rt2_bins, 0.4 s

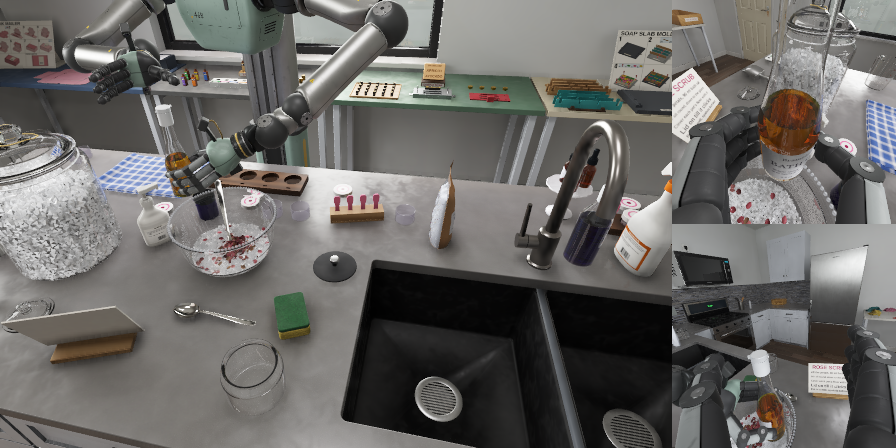R 569 165 1325, 70 71 0, 71 -70 1, 126, tips 0 -76 145, 23 74 147, 0 74 147, -23 74 147. L 591 241 1134, 59 -72 -35, -77 -63 0, 43, tips 0 33 144, 23 -24 146, 0 -27 146, -23 -29 146. Base. Camera 1113 936 1597, -69 -38 -62, -47 88 -3

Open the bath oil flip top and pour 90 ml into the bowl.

0 132 136 112 128 128 128 0 128 128 128 128 128 128 128 128 128 128 128 128 128 128 128 128 128 128 198 128 128 128 128 128 128 128 128 128 128 128 128 128 128 128
